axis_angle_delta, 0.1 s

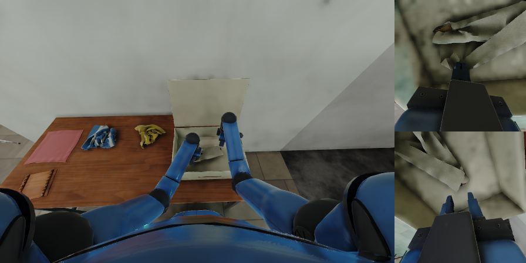R 558 -187 137, 0 0 -100, 94 -35 0, 36. L 480 6 76, 0 0 -100, -29 -96 0, 2. Base. Camera 104 -3 874, 60 -2 -80, -4 -100 0

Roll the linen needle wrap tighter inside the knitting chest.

right position: 0.0 0.0 0.0
left position: -0.9 0.0 -1.2; rotation: 0.00 0.00 -1.00 4.5; gripper: 0.1
base: 0.0 0.0 0.0
